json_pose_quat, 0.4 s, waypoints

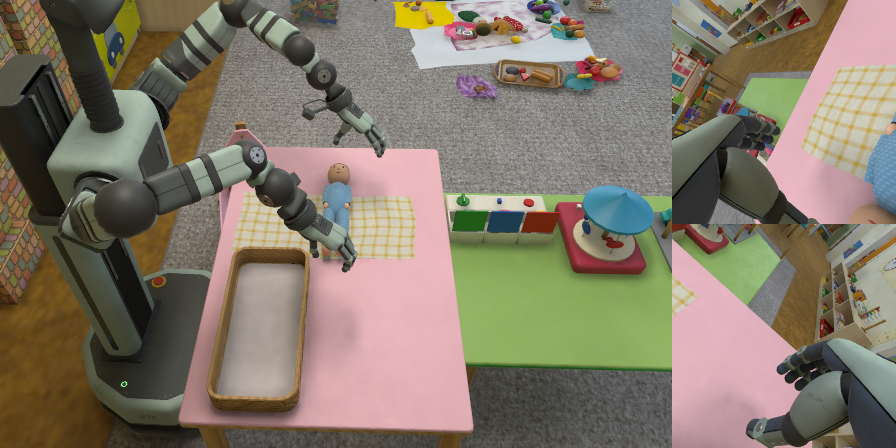R 541 -221 172, 1 0 -100, 98 -21 1, 51, tips 13 7 105, 18 71 106, 3 72 105, -10 72 102. L 580 142 150, 0 0 -100, -94 33 0, 81, tips 13 18 99, 18 -96 101, 3 -97 101, -11 -97 98. Base. Camera 606 -958 1057, -5 68 -73, 100 6 -1
{"right": {"position": [0.541, -0.221, 0.172], "rotation": [0.003, 0.777, 0.630, 0.002], "gripper": 0.051, "thumb": [0.013, 0.007, 0.105], "index": [0.018, 0.071, 0.106], "middle": [0.003, 0.072, 0.105], "ring": [-0.010, 0.072, 0.102]}, "left": {"position": [0.580, 0.142, 0.150], "rotation": [0.000, -0.578, 0.816, -0.001], "gripper": 0.081, "thumb": [0.013, 0.018, 0.099], "index": [0.018, -0.096, 0.101], "middle": [0.003, -0.097, 0.101], "ring": [-0.011, -0.097, 0.098]}, "base": [0.000, 0.000, 0.000]}

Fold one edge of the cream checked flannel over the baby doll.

{"right": {"position": [0.557, -0.201, 0.158], "rotation": [0.003, 0.757, 0.654, 0.002], "gripper": 0.052, "thumb": [0.012, 0.007, 0.105], "index": [0.018, 0.072, 0.106], "middle": [0.003, 0.071, 0.105]}, "left": {"position": [0.591, 0.134, 0.137], "rotation": [0.001, -0.578, 0.816, -0.001], "thumb": [0.013, 0.009, 0.104], "index": [0.017, -0.086, 0.105], "middle": [0.003, -0.088, 0.105], "ring": [-0.011, -0.088, 0.102]}}
